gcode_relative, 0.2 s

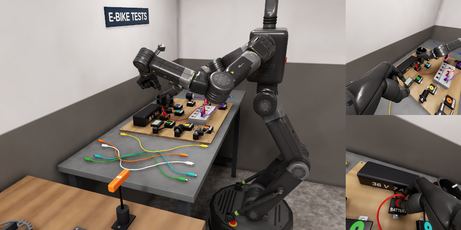R 540 103 892, 7 27 -96, 97 -25 0, 0, tips 16 38 124, 16 55 125, 7 43 71, -10 41 63, -22 39 57. L 439 400 1112, -29 -49 -82, -87 50 1, 10, tips 15 -29 125, 15 -64 126, 6 -44 74, -10 -40 66, -21 -39 60. Base. Camera -69 1474 1421, 35 -87 -35, -93 -36 -2

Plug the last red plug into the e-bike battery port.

T1 M100 (thumb) -0.3 -2.2 0.1
T1 M100 (index) -0.7 4.2 0.3
T1 M100 (middle) 0.0 0.0 1.0
T1 M100 (ring) 0.0 -0.3 0.9
T1 M100 (little) -0.2 -0.7 1.6
T2 G91 G1 X0.0 Y0.0 Z0.0 A0.0 B0.0 C0.0 S10.3
